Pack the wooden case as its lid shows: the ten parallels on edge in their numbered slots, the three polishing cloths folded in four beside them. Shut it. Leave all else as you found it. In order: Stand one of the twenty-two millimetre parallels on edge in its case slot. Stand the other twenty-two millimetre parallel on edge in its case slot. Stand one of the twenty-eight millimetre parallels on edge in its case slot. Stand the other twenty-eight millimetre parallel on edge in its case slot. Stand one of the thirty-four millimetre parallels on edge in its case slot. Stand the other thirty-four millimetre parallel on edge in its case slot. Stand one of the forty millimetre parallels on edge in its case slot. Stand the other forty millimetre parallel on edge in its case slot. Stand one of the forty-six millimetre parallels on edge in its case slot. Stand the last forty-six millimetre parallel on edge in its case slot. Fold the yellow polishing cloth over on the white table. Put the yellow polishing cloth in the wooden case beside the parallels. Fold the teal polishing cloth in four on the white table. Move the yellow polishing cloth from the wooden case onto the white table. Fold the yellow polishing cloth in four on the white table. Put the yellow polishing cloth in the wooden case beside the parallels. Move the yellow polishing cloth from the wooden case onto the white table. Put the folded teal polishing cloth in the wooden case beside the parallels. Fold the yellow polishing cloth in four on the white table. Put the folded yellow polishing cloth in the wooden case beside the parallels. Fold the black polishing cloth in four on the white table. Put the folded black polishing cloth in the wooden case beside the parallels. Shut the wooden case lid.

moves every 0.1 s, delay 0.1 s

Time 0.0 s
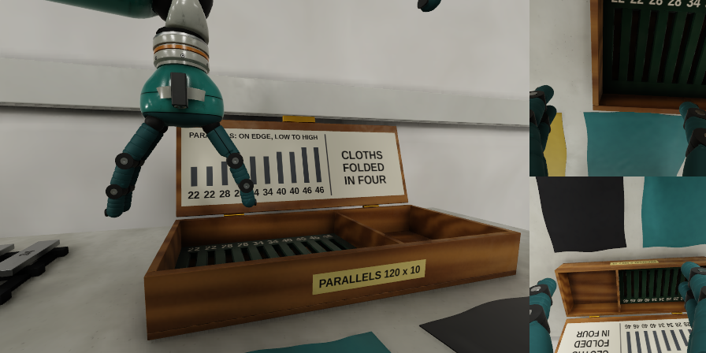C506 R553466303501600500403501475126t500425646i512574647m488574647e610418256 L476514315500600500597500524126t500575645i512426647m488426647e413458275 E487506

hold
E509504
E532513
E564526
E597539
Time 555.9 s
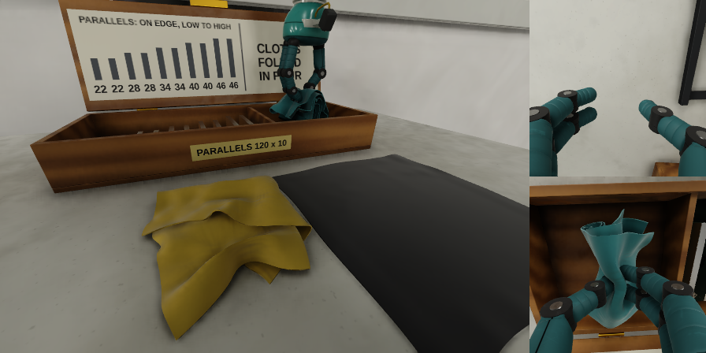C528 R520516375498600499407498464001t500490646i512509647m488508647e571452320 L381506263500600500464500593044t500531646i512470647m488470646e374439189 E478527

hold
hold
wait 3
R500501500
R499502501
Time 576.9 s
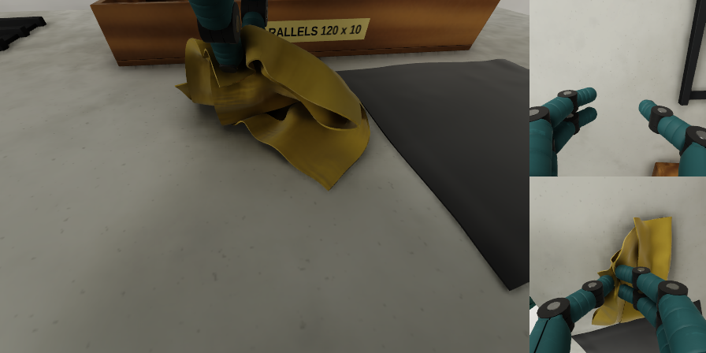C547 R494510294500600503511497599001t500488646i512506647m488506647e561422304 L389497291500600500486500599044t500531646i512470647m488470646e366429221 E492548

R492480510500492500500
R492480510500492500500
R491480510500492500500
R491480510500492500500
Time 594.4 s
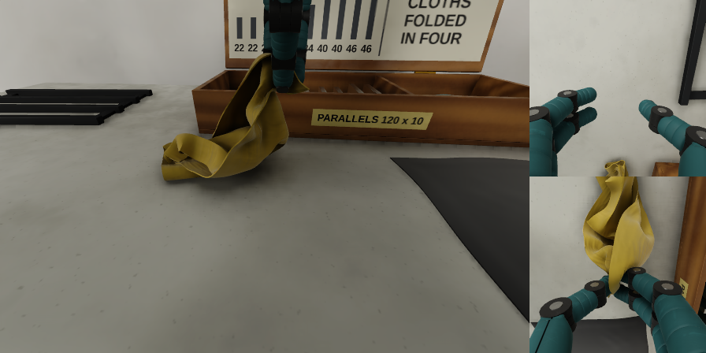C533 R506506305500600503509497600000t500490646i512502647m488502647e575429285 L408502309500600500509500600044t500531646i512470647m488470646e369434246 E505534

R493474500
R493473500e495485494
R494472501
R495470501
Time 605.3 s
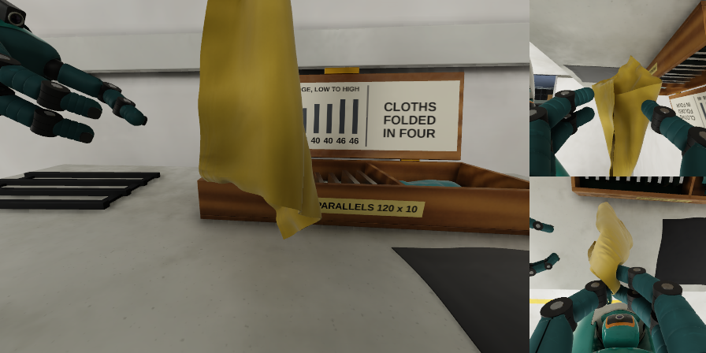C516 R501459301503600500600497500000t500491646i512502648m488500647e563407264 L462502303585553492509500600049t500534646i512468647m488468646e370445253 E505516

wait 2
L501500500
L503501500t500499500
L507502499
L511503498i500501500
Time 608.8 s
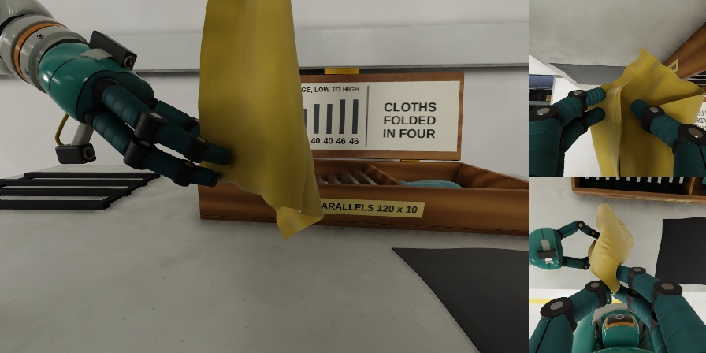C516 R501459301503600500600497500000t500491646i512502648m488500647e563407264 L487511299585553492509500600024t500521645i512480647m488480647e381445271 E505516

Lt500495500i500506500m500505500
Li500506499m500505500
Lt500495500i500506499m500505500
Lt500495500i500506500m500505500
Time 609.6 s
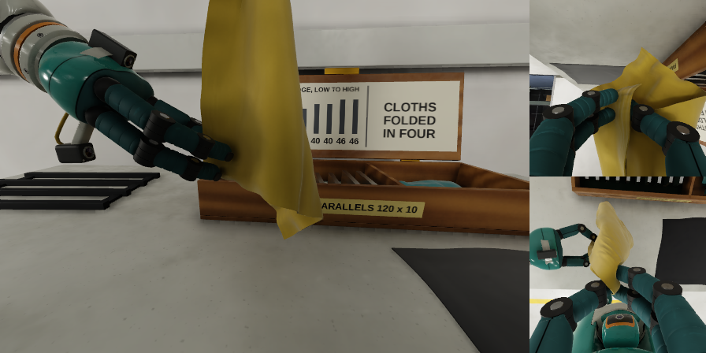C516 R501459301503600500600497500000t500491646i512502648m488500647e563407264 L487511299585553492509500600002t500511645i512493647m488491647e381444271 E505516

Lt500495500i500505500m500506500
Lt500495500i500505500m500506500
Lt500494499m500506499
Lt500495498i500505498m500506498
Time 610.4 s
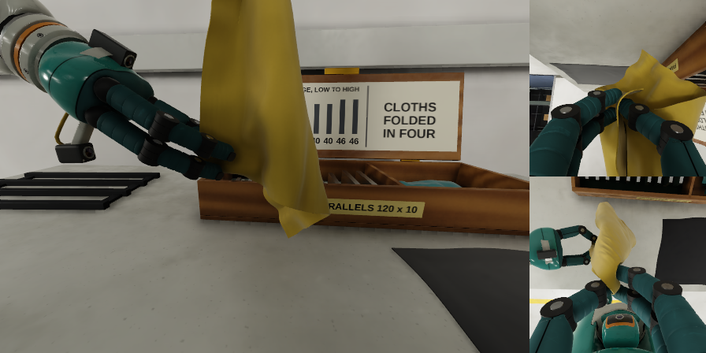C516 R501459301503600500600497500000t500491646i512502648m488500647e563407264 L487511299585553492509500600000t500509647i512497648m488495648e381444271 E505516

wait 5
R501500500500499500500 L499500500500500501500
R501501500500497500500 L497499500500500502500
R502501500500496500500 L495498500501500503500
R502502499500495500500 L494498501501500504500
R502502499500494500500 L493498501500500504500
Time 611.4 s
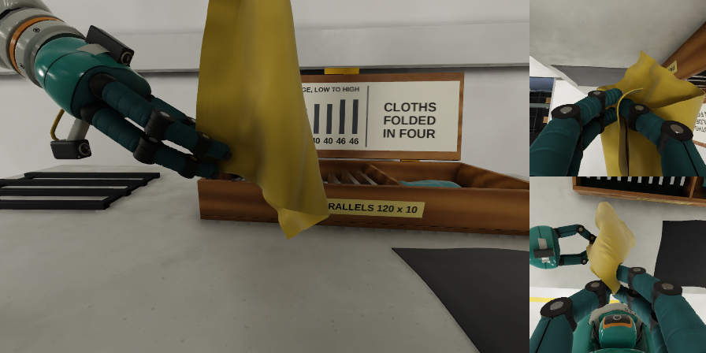C516 R501459301503600500600497504000t500491646i512502648m488500647e564408264 L486511299583555493509500600000t500509647i512497648m488495648e381443270 E505516

R503502500500493500500 L492497501500500505500
R504503500500492501500 L491496501501500506500
R504503500500491501500 L491495501500500506500
R504503500500490500500 L491494501500500507500
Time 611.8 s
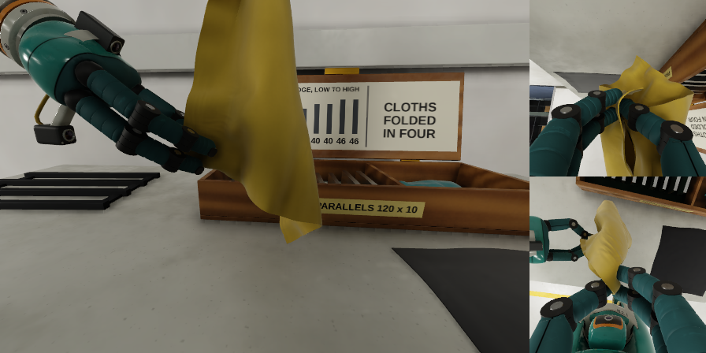C516 R502460301502600500599498514000t500491646i512502648m488500647e566409265 L483510299579561493509500600000t500509647i512497648m488495648e381438268 E505516

R503503499500490500500 L490493501501501507500e500490493
R504503499500489500500 L489493501501500508500e498492492
R505503500500488500500 L488492501500500509500e498494493
R505504499500487500500 L489490500500500509500e498495493
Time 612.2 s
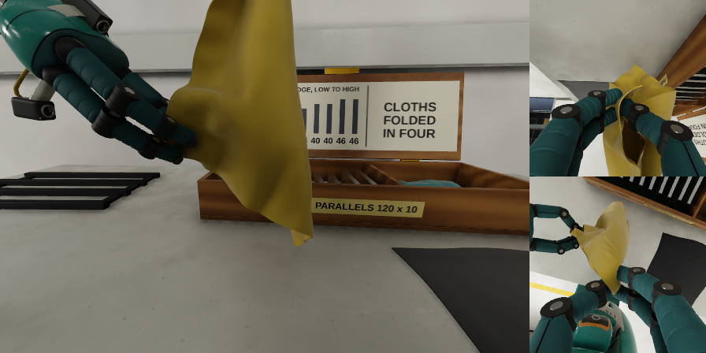C516 R504461301502600501596498529000t500491646i512502648m488501647e568410266 L478507300572569494509500600000t500509647i512497648m488495648e381434265 E505516

R505505499500487500500 L490490500501500509500e497496493
R505504500500487501500 L490489501501500509500e498496494
R505503500500486501500 L490488501501500509500e499497496
R505504499499486500500 L491488500500500510500e500497498
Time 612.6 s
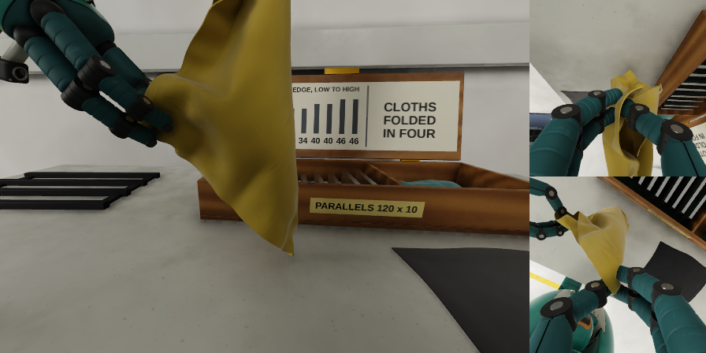C516 R506463301501600501588498548000t500491646i512501647m488501647e572412267 L473503300562579495509500600000t500509647i512497648m488495648e380432262 E505516

R505504499500486500500 L491486501500500510500e503492498
R506505500500486500500 L492486501501500510500
R506504500500485500500 L493485500501500509500
R506505499499485500500 L494485499500500509500e504495501
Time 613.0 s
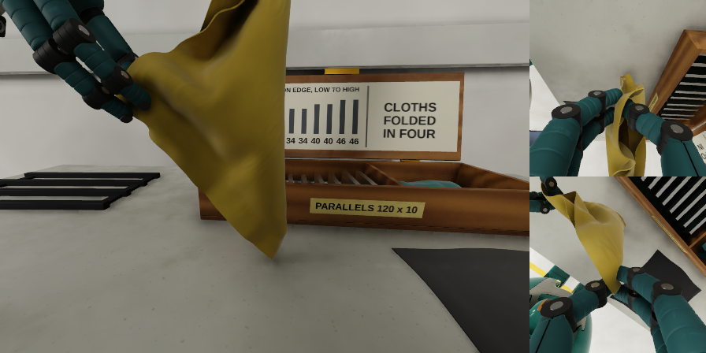C516 R509465300501600501575499566000t500491646i512501647m488501647e575414268 L468497301549587496509500600000t500509647i512497648m488495648e381429260 E505516

R505505499499486500500 L494485500500500510500e505495503
R505504500500486500500 L495485501501500510500
R506504500500486500500 L497484500501500510500
R506504499500487501500 L497484499500500509500
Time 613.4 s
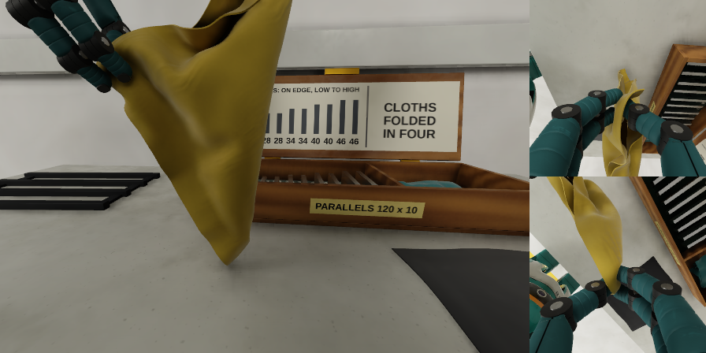C516 R511467300501600501559499581000t500491646i512501647m488501647e578417269 L465491301536593497509500600000t500509647i512497648m488495648e384426261 E505516

R505504499500487501500 L498484500501500509500e508494504
R505504499500487500500e504502500 L498485500501500509500
R504503500500488500500 L499486500500500508500
R504502499500488500500 L500484499500500507500e510493505
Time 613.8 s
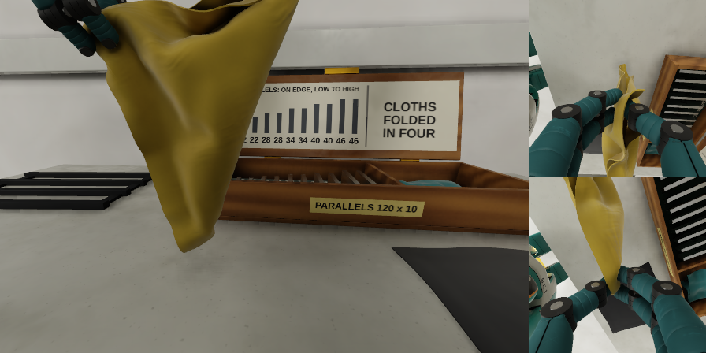C516 R513469300500600500541500591000t500491646i512501647m488502647e581419270 L464484301522597498509500600000t500509647i512497648m488495648e388422263 E505516

R504505499499489500500 L500487499500500508500e509496507
R504503500499490500500 L501488500501500507500e510494505
R504503500500491500500 L502488500501500506500e511493504
R504503500500492500500 L502489499500500506500
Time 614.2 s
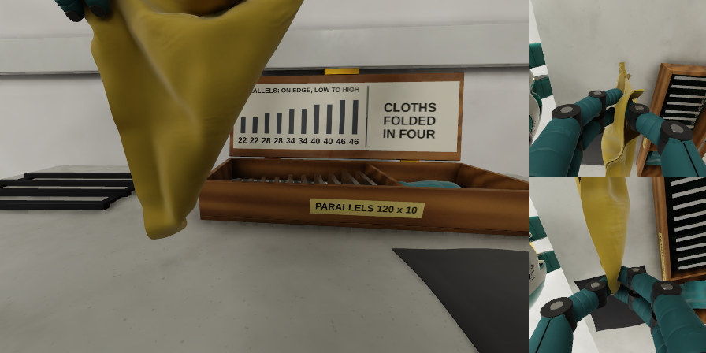C516 R515471300500600500525500597000t500491646i512501647m488502647e583421270 L463478301511599499509500600000t500509647i512497648m488495648e392420265 E505516

R503502500500493500500 L502490499500500505500
R502502500500493500500 L501491500500500504500
R501502500500494500500 L501493500500500504500e505500505
R501501500500496500500 L501495500500500503500e504502506
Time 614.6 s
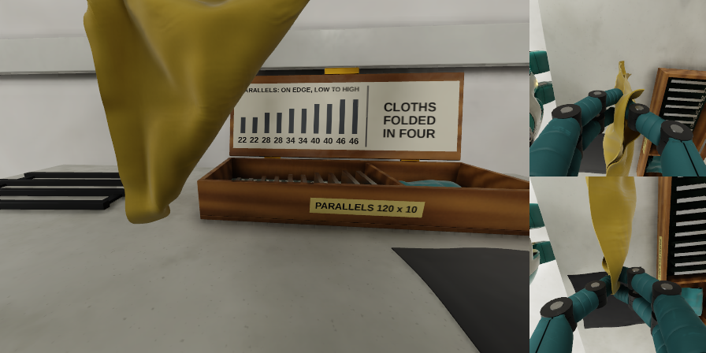C516 R516471299500600500514500599000t500491646i512501647m488502647e584422271 L464474301504600499509500600000t500509647i512497648m488495648e396416266 E505516

R501501500500497500500 L501497500500500502500e503500503
R501500499 L501498500e502499501
L500499500
R500500500
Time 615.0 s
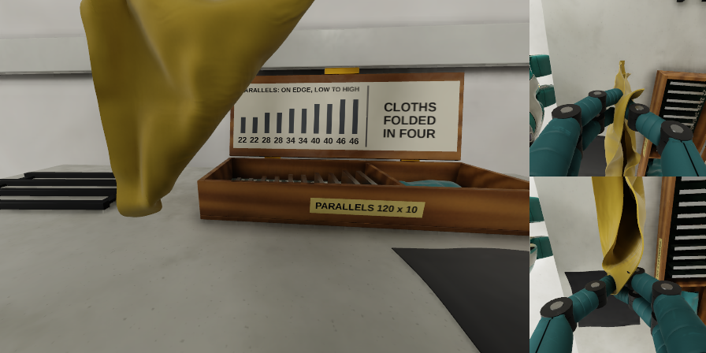C516 R517472299500600500509500600000t500491646i512501647m488502647e585422271 L464472301500600500509500600000t500509647i512497648m488495648e398417267 E505516

hold
hold
hold
hold
hold
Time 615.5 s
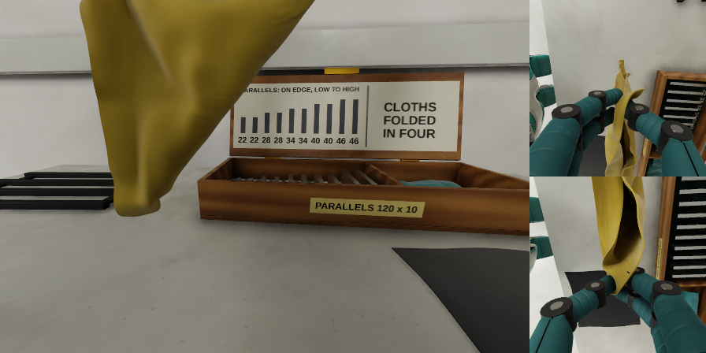C516 R517472299500600500509500600000t500491646i512501647m488502647e585422271 L464472301500600500509500600000t500509647i512497648m488495648e398417267 E505516

L500501500
R499500500500501500500 L500502500
R499499500500503500500 L499504500500500498500
R499498500500504500500 L498505500500500497500
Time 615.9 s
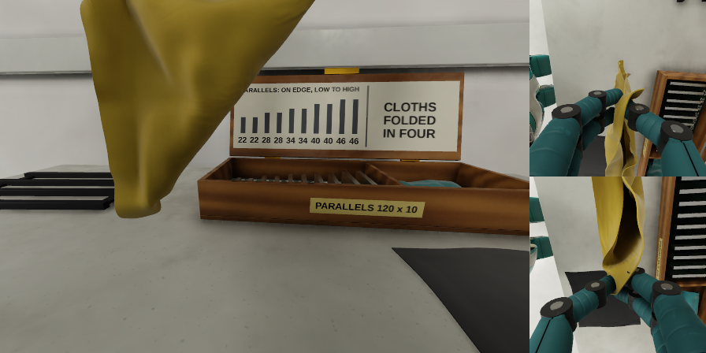C516 R517472299500600500510500600000t500491646i512501647m488502647e585422271 L464472301500600500509500600000t500509647i512497648m488495648e398417267 E505516

R498498500500505500500 L498506500500500497500
R497498500500506500500 L498508500500500496500
R497498500500507500500 L498510501500500495500
R497498501500508500500 L498511501499500494500
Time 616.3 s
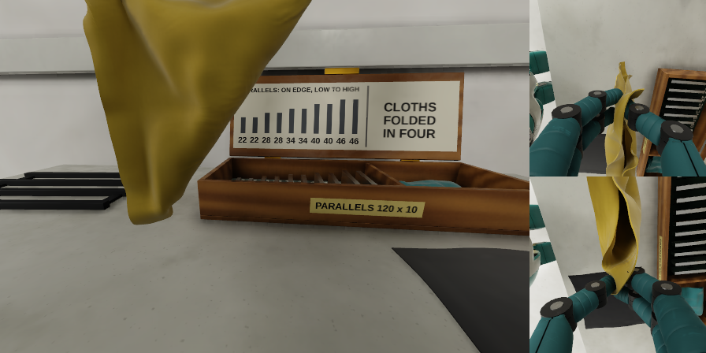C516 R516471299500600500518500598000t500491646i512501647m488502647e584422271 L463475301506600500509500600000t500509647i512497648m488495648e394419267 E505516

R497497501500509500500 L499511500499500494500
R496497500500510500500 L499513500500500493500
R496497500501510500500 L499514500500500493500
R495497500501511500500 L499514500499500492500
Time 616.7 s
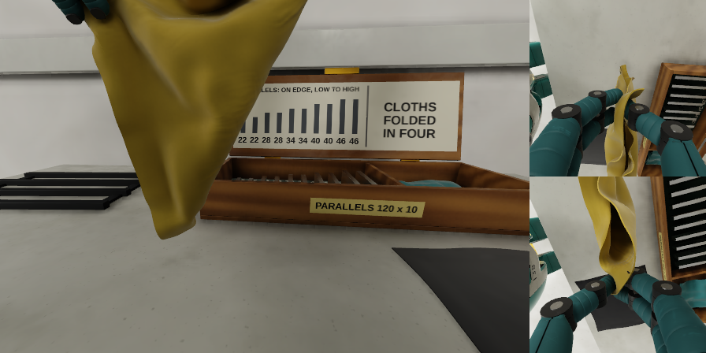C516 R515470300500600500531500595000t500491646i512501647m488502647e582420270 L463480301515599499509500600000t500509647i512497648m488495648e389423266 E505516

R495496501500512500500 L500514501499500492500
R495496501500513500500e493493497 L501515501499500492500
R496496501500513500500e494492496 L502516500500500491500
R496496500500513500500 L502516500500500490500
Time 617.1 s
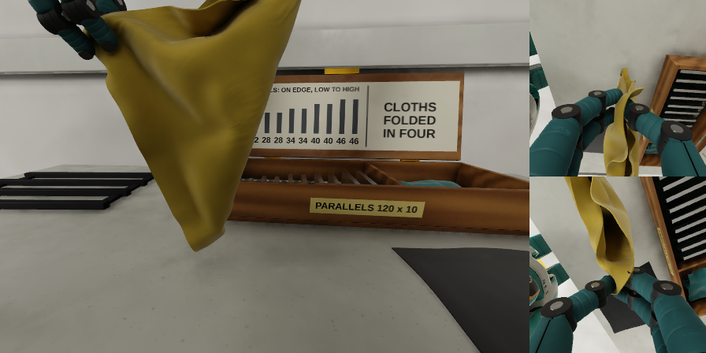C516 R512468300500600501547499588000t500491646i512501647m488501647e580418270 L464487301527596497509500600000t500509647i512497648m488495648e385429264 E505516

R494495500500514500500 L503516500499500491500
R494496501500514499500 L504517500499500491500
R495496501500514499500 L505515500499500490500
R495496500500514500500 L506515500499500490500
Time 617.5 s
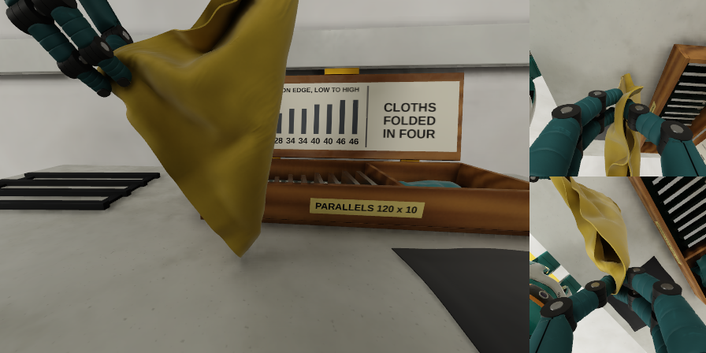C516 R510467300501600501565499576000t500491646i512501647m488501647e577416269 L466494301540591496509500600000t500509647i512497648m488495648e380434263 E505516

R494495500501515500500 L507515500500500490500
R494495500501515500500 L508514499500500490500
R495496501500514500500 L508513499499500490500
R495496501500514500500 L509513500499500491500
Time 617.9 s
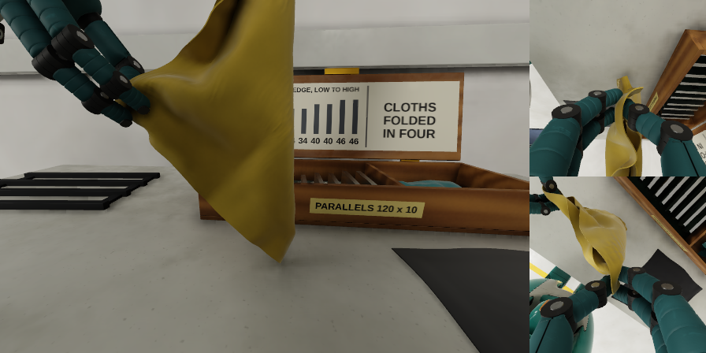C516 R508465300501600501580498560000t500491646i512502647m488501647e574413268 L469500301554584495509500600000t500509647i512497648m488495648e377439262 E505516

R495496501500514500500 L510513500499500491500
R495496500500513499500 L510512499500500490500
R495496500500513499500e491493496 L510510499500500491500
R495496501500513500500e492493495 L510509499499500492500
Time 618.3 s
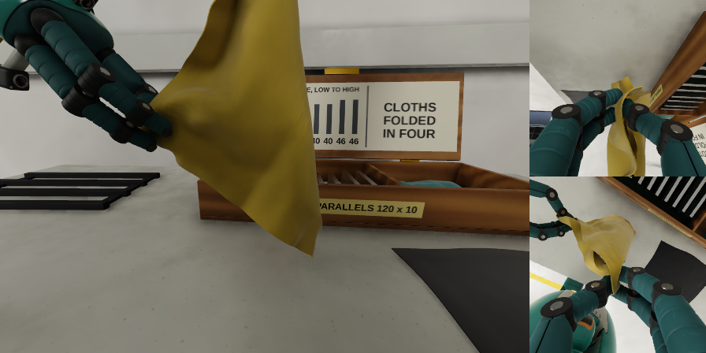C516 R506463301502600501591498542000t500491646i512502647m488501647e571412267 L474505300565575494509500600000t500508647i512497648m488495648e376443263 E505516

R495496501500512500500 L511509499499500492500e501506505
R496497501500512500500 L511509499499500491500e501506505
R496496500501511500500 L510506500500500492500e501507505
R496496500500510500500 L510506499500500493500
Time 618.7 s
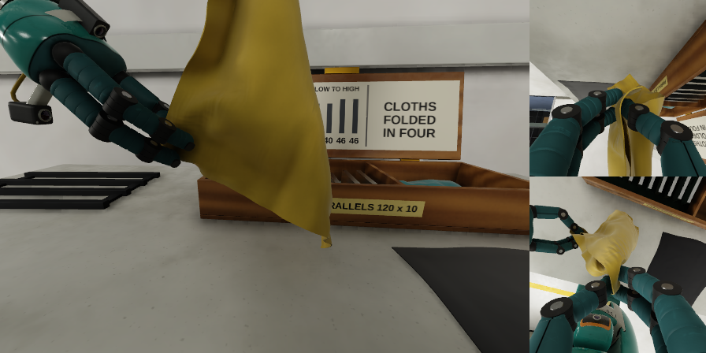C515 R504458303502600500597498524000t500491646i512502648m488500647e568407267 L479506301575566493508500600000t500508647i512497648m488495648e377443266 E505516

R496497500500509500500 L509505499500500494500
R496497501500508500500 L508504500500500494500
R497498501500507500500 L508504500500500495500
R498499500500507500500 L507503499499500496500
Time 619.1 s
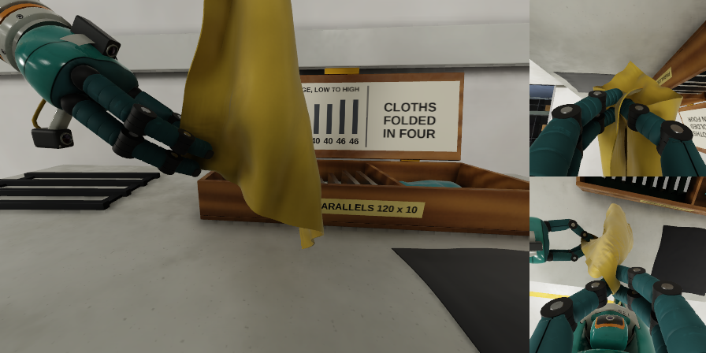C516 R502459301502600500599498510000t500491646i512502648m488500647e565408265 L483510299581559493509500600000t500508647i512497648m488495648e376449267 E505516

R499498500500506500500 L506501499499500496500
R499498500500504500500 L504502499500500497500
R499499500500503500500 L503502500500500498500
R499500500
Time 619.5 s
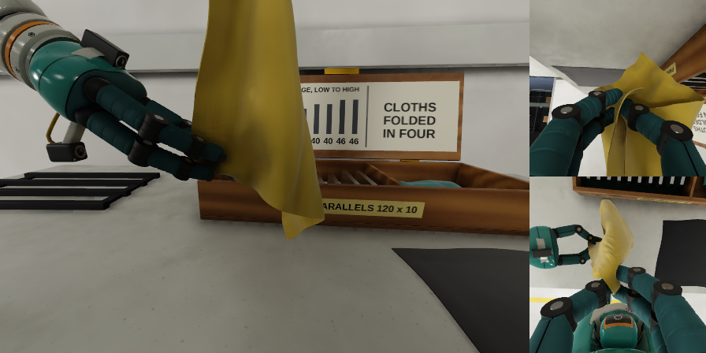C516 R501459301502600500600498501000t500491646i512502648m488500647e564408264 L485511299584554493509500600000t500508647i512497648m488495648e377452269 E505516

L501500500500500499500
hold
hold
hold
